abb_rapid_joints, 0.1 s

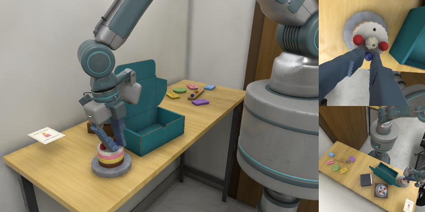R joints -66 50 93 -9 48 -118, 279 495 88, 3 -21 -98, 18 -96 21, 15. Torso joints 248. Camera -242 799 434, 70 -61 -37, -65 -76 1
MoveAbsJ [-66.2,49.8,92.8,-8.7,47.8,-117.8], vmax, fine, tool0;
g_MoveTo 15.2;
Set_torso [248.4];

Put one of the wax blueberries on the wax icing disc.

MoveAbsJ [-66.2,50.4,92.6,-8.7,47.4,-117.7], vmax, fine, tool0;
g_MoveTo 10.5;
